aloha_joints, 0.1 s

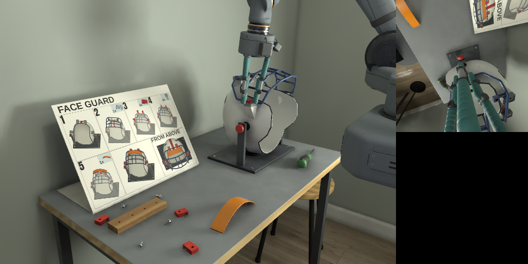R joints 54 -55 23 104 -15 54 -131, 535 -124 246, 11 0 -99, 88 47 10, 32. Torso joints 746. Camera -15 760 472, 62 -72 -31, -76 -65 0
[0.951, -0.965, 0.403, 1.824, -0.255, 0.937, -2.283, 0.25, 0.746]

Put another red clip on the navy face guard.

[0.944, -0.960, 0.393, 1.815, -0.254, 0.965, -2.296, 0.25, 0.746]
